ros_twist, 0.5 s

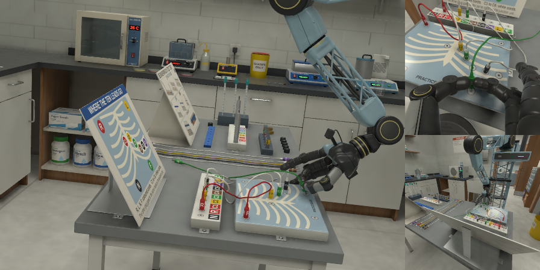R 407 -148 851, 79 3 -61, 5 -100 2, 3, tips 0 -16 158, 30 94 176, 0 10 160, -30 94 176. Camera 908 1137 1298, -15 -96 -24, -99 13 9

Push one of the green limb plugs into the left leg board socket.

twist: {linear: {x: -0.028, y: -0.002, z: 0.003}, angular: {x: 0.00, y: 0.00, z: 0.00}}
gripper: {position: 0.000}
thumb: {thumb_x: 0.000, thumb_y: 0.014, thumb_z: -0.009}
index: {index_x: 0.000, index_y: 0.000, index_z: 0.000}
middle: {middle_x: 0.000, middle_y: -0.021, middle_z: -0.017}
ring: {ring_x: 0.000, ring_y: 0.000, ring_z: 0.000}
